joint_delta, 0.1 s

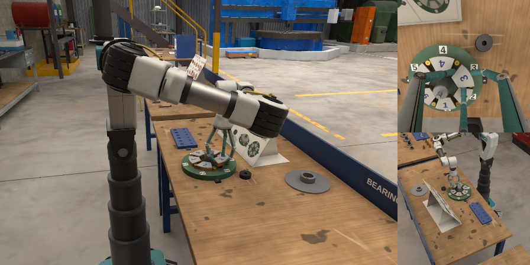R joints 72 24 -87 105 -108 89 23, 397 25 881, 0 0 -100, -54 -84 0, 44, tips 0 -30 199, 21 12 199, -27 15 199. Torso joints 417. Base. Camera -19 -991 1434, 28 89 -37, 96 -29 1

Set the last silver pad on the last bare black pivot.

R499501500501498497500485t500516497i482489494m520487494 B500500500
